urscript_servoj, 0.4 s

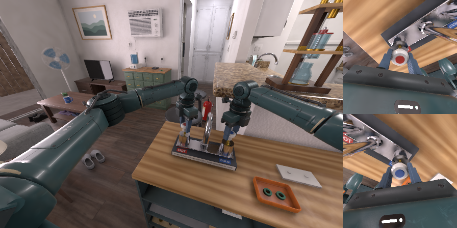R joints 92 14 -86 59 90 -94 -1, 581 -89 144, 0 1 -100, 71 -70 -1, 40. L joints 91 18 -84 62 88 -96 0, 578 112 143, -1 0 -100, -70 -71 1, 40. Torso joints 324. Base. Camera 115 28 495, 81 27 -51, 32 -95 0
servoj([1.5982, 0.2518, -1.5011, 1.0333, 1.5629, -1.6471, -0.0122]) # right
rq_move(162) # right
servoj([1.5806, 0.3173, -1.4736, 1.0896, 1.5389, -1.6668, -0.0075]) # left
rq_move(162) # left
set_torso([0.324])
set_base([0.000, 0.000, 0.0000])

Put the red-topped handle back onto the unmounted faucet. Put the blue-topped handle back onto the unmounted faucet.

servoj([1.5784, 0.2552, -1.5050, 1.0404, 1.5509, -1.6291, -0.0095]) # right
rq_move(185) # right
servoj([1.5619, 0.3185, -1.4776, 1.0930, 1.5280, -1.6496, -0.0060]) # left
rq_move(185) # left
